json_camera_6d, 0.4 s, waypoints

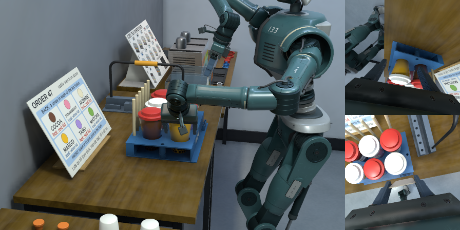R 138 -172 1810, -35 84 40, 18 -36 91, 60. L 26 49 1531, 5 55 84, -99 -4 9, 83. Base. Camera 769, 1 -93 -38
{"right": {"position": [0.138, -0.172, 1.810], "rotation": [-0.919, -0.394, 0.025, 0.181, -0.363, 0.914], "gripper": 0.060}, "left": {"position": [0.026, 0.049, 1.531], "rotation": [-0.088, 0.837, -0.541, -0.995, -0.044, 0.094], "gripper": 0.083}, "base": [0.000, 0.000, 0.000]}

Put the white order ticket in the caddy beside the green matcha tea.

{"right": {"position": [0.139, -0.163, 1.813], "rotation": [-0.919, -0.394, 0.025, 0.180, -0.362, 0.914], "gripper": 0.058}, "left": {"position": [0.026, 0.048, 1.531], "rotation": [-0.088, 0.837, -0.541, -0.995, -0.045, 0.094], "gripper": 0.083}, "base": [0.000, 0.000, 0.000]}
